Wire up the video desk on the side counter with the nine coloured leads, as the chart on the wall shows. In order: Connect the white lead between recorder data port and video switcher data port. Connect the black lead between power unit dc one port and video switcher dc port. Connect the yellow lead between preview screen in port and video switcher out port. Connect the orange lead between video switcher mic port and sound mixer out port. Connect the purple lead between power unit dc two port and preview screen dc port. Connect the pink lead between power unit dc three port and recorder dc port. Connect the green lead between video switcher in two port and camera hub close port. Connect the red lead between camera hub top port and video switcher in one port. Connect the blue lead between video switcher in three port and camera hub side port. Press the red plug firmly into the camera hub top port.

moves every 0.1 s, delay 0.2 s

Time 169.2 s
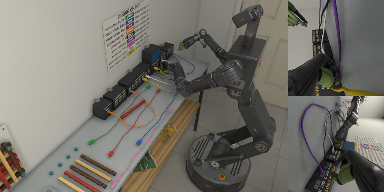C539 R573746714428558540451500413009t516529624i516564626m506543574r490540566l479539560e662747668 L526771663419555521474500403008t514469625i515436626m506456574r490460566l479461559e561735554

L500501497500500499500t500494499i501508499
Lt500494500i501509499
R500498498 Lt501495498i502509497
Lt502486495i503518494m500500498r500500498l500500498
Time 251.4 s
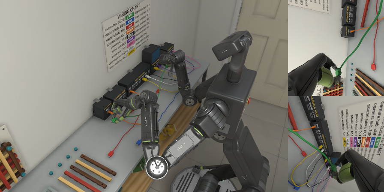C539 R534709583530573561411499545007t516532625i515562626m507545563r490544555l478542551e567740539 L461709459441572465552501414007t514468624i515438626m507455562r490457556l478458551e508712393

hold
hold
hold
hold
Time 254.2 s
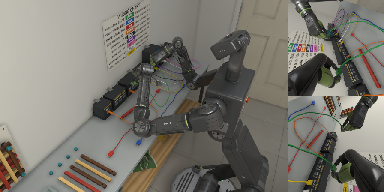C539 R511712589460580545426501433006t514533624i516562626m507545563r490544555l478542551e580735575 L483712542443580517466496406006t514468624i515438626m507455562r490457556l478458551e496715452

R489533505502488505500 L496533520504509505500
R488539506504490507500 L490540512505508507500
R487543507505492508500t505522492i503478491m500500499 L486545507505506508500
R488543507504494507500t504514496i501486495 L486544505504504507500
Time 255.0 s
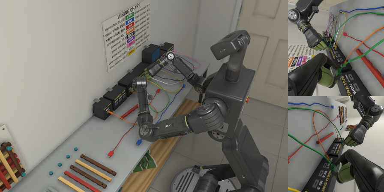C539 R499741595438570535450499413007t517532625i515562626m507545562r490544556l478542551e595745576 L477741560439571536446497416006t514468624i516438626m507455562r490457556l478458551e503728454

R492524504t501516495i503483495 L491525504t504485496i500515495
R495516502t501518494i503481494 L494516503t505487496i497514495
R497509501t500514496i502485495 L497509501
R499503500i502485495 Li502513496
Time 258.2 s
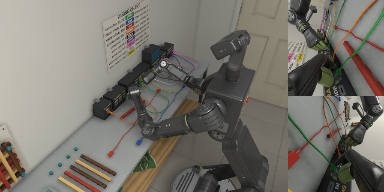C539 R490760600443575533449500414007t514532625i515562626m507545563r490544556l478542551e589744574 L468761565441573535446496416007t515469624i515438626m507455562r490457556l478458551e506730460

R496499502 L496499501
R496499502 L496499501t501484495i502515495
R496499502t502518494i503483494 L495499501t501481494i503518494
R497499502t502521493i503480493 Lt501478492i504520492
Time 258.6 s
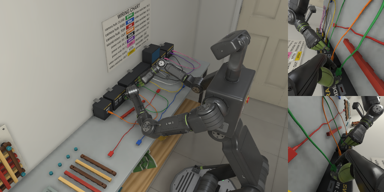C539 R489760601443576533449500414007t515532625i516562626m507545563r490544555l478542551e588742574 L466761566441573534446495416007t515469624i515438626m507455562r490457556l478458551e506729462

R497499503t502523491i504478491 L495499500t501476491i504523491
Rt502526490i504475490 Lt501474489i504526489
Rt502528489i504472488 Lt501471488i504528487
Rt501529488i503471487 Lt501472488
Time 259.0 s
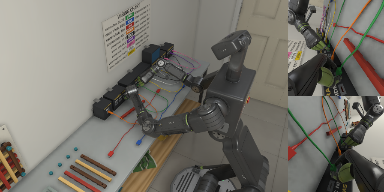C539 R488760602444576533449500414006t517532624i518562626m507545563r490544555l478542551e587741574 L466761566441574534445495416006t516468624i516438626m507455562r490457556l478458551e506728463

R498499502
L497500500
hold
R497498502 L496499501
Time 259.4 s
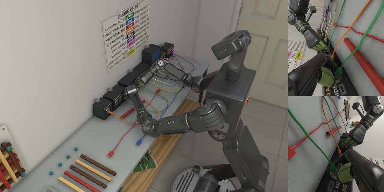C539 R488760602444576533449500414006t517533624i516562626m507545563r490544555l478542551e587741574 L465761566441573534445496416006t517467624i517438626m507455562r490457556l478458551e506728463

R496498503 L494499501
R494498503 L493499502
R493499504 L491499503
R492499505 L490499503
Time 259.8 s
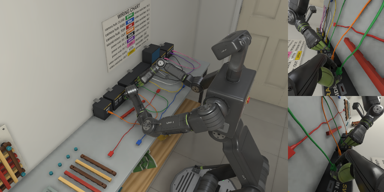C539 R488760602444576533449500414006t517533624i516562626m507545563r490544555l478542551e587741574 L465761566442574534445496416006t517468624i518438626m507455562r490457556l478458551e506728463

R492500506t498528488 L490500503
R492500507 L490501503
Rt500528489 L491501502
hold
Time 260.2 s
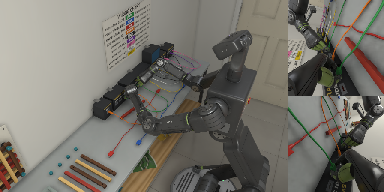C539 R487760602444576533450500414006t519533624i516562626m507545563r490544555l478542551e585740575 L464760567442574534445495416006t518467624i518438626m507455562r490457556l478458551e506727465

R495500504
hold
hold
R497500502 L496500500
R499499500 L499500499t498473489
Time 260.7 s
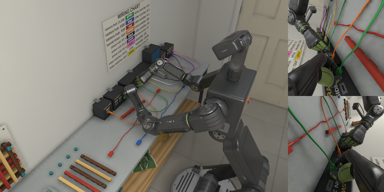C539 R486760602444576533450500414006t518533624i516562626m507545563r490544555l478542551e585740575 L464760567442574534445495416006t518467624i518438626m507455562r490457556l478458551e506727465

R501499499 L501500499
R503499497 L503499498
L503499498
hold
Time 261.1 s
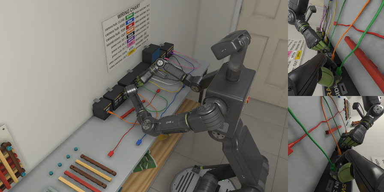C539 R487760602443575533449500414006t517532625i516562626m507545563r490544555l478542551e586741575 L464760567441573534446495416006t516467624i517438626m507455562r490457556l478458551e506728463

R502498498
Rt502526489i504475489
Rt502523491i504478491
Rt502526490i502475490
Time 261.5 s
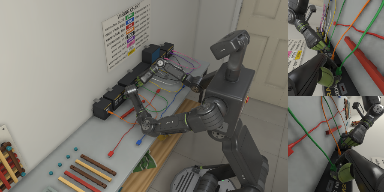C539 R487760602443575533449500414006t517532625i517562626m507545563r490544555l478542551e587742574 L465760567441573534446495416006t516468624i517438626m507455562r490457556l478458551e506728463

Rt503529488i499472487
R501498499500500500500t504530488i501471487
Rt504530487
Ri503472487
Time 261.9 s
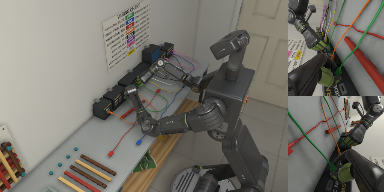C539 R487760602443575533449500414006t516532624i517562626m507545563r490544555l478542551e587742574 L465760567441573534446495416006t516468624i517438626m507455562r490457556l478458551e506728463

hold
hold
R502498499t503518494i502482494 Lt501483494i502518494
R502499498t500503499i499497499 Lt500497499i500503499
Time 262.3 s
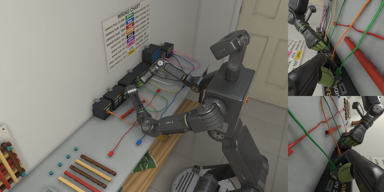C539 R487759602443575533449500414006t517533624i517562626m507545563r490544555l478542551e587741574 L465760567441573534446495416006t515468624i517438626m507455562r490457556l478458551e506728463

Rt500498500i499501500 Lt500502500i500498500
R501498499t500496500i500503500 L501498499t500504500i500496500
R501496499t500493500i500506500m500500502r500499501l500499501 L502495499t500506500i500495500m500500502r500501501l500501501
R503492497t499494500i500505499m500501504r500497503 L504491497t500505500i499495500m500501506r500501502l500500503
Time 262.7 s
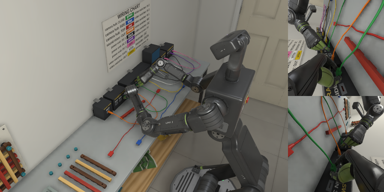C539 R487759602443575533449500414010t517530624i516565626m507545563r490544555l478542551e587742574 L465760567441573534446495416010t515471624i517436626m507455562r490457556l478458551e506728463

R510485493t498497500i499503499m500499507r500496505l500498505 L509485493t500503500i499498500m500501508r500502506l500501503
R517479489m500500506r500498506l500499504 L516479488m500501508r500501504l501502506
R523476485i500499500m500499504l501498504 L525474484i499501499m499500506r501503504
R527476483i500499500r500499503l501499504 L529474481r500502503l500500503
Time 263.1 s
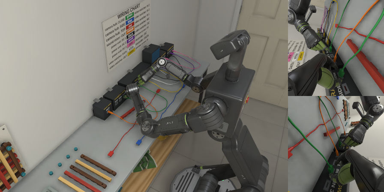C539 R490755600443575534449500414017t516525625i515569625m507545568r490540559l478540554e588742575 L468756565441573534446495416016t515475624i516431626m507456569r490459560l478459554e506728461

R523481485m499500502r500500502l501500504 L525480484i499500500r500501503l500500502
R515488490r500500502 L517487490m500500501r500500502
R507494495m500500502r500500502 L508494496r500500502
Rm500500502r500500502 L502498498r500499502l501500501
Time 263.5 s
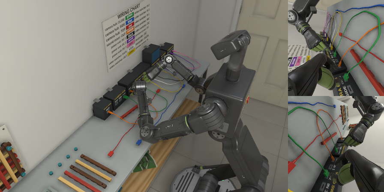C539 R501746594443575534448500414016t515525625i515569625m506544571r490540564l479539559e596746575 L479746558441573534446495416016t515475624i515431626m506456573r490461564l478461559e504730453

L500499499
Rm500500502
hold
B492505500
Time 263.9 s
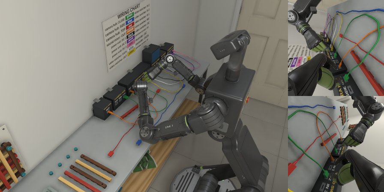C539 R501746594443575534449500414016t515525625i515569625m506544573r490540566l479539560e596746575 L480746558441573534446495416016t515475624i515431626m506457574r490460566l479461559e504730453

B478513499
L502497495501500500500 B466519499
B461522499
B463521499
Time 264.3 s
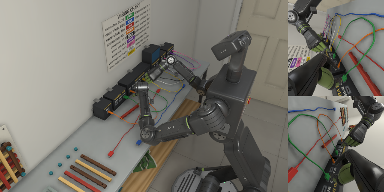C539 R505746586444575534448500414016t515525625i515569625m506544574r490540566l479539560e601746567 L484746551441574534445495416016t515475624i515431626m506457574r490460566l479460560e508730444

B473516499
L497503506 B488507499
hold
hold
